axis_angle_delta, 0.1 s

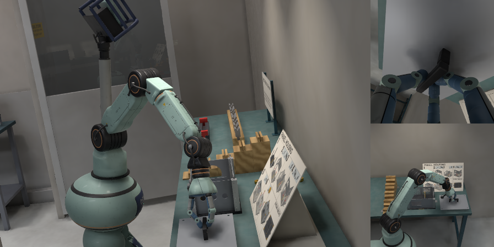R 365 -517 923, 0 -41 -91, 100 0 -1, 9, tips 0 -17 147, 7 8 144, -7 8 144. Base. Camera 454 -1988 1636, -7 97 -24, 99 4 -13

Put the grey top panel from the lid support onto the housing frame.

position: 0.0 0.0 0.6; rotation: -0.28 -0.88 0.39 0.1; gripper: 0.0; thumb: 0.0 1.6 -0.9; index: -0.5 -1.4 -0.6; middle: 0.5 -1.2 -0.5
base: 0.0 0.0 0.0
